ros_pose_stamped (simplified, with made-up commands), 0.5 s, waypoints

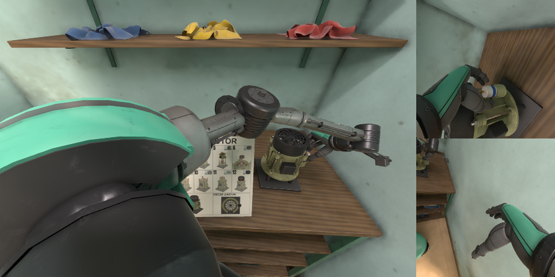R 259 -376 481, 0 0 -100, 99 14 0, 96, tips 15 -12 123, 21 106 124, 4 106 125, -13 107 122, -28 104 102. L 616 216 143, -25 38 -89, -86 -52 2, 46, tips 15 -16 125, 24 -77 125, 7 -77 125, -10 -40 61, -22 -40 55. Base. Head 57 39. Camera 51 72 579, 42 65 -63, 84 -55 -1
right_pose: {position: {x: 0.2591, y: -0.3762, z: 0.4810}, orientation: {x: 0.657, y: 0.754, z: 0.002, w: 0.001}}
right_gripper: {position: 0.0960}
right_thumb: {thumb_x: 0.0149, thumb_y: -0.0121, thumb_z: 0.1231}
right_index: {index_x: 0.0211, index_y: 0.1057, index_z: 0.1242}
right_middle: {middle_x: 0.0039, middle_y: 0.1063, middle_z: 0.1253}
right_ring: {ring_x: -0.0125, ring_y: 0.1067, ring_z: 0.1216}
right_little: {little_x: -0.0282, little_y: 0.1044, little_z: 0.1022}
left_pose: {position: {x: 0.6161, y: 0.2159, z: 0.1425}, orientation: {x: -0.846, y: 0.481, z: 0.206, w: 0.105}}
left_gripper: {position: 0.0459}
left_thumb: {thumb_x: 0.0152, thumb_y: -0.0161, thumb_z: 0.1246}
left_index: {index_x: 0.0239, index_y: -0.0770, index_z: 0.1251}
left_middle: {middle_x: 0.0069, middle_y: -0.0770, middle_z: 0.1253}
left_ring: {ring_x: -0.0099, ring_y: -0.0401, ring_z: 0.0610}
left_little: {little_x: -0.0218, little_y: -0.0399, little_z: 0.0550}
base: {forward: 0.0000, left: 0.0000, turn_left: 0.000}
head: {pan: 0.993, tilt: 0.681}

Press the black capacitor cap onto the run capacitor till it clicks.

right_pose: {position: {x: 0.2593, y: -0.3762, z: 0.4809}, orientation: {x: 0.657, y: 0.754, z: 0.002, w: 0.001}}
left_pose: {position: {x: 0.6149, y: 0.2155, z: 0.1493}, orientation: {x: -0.846, y: 0.481, z: 0.206, w: 0.105}}
left_gripper: {position: 0.0461}
left_thumb: {thumb_x: 0.0153, thumb_y: -0.0163, thumb_z: 0.1246}
left_index: {index_x: 0.0239, index_y: -0.0764, index_z: 0.1256}
left_middle: {middle_x: 0.0060, middle_y: -0.0769, middle_z: 0.1253}
left_ring: {ring_x: -0.0103, ring_y: -0.0393, ring_z: 0.0653}
left_little: {little_x: -0.0212, little_y: -0.0383, little_z: 0.0589}
head: {pan: 0.992, tilt: 0.681}
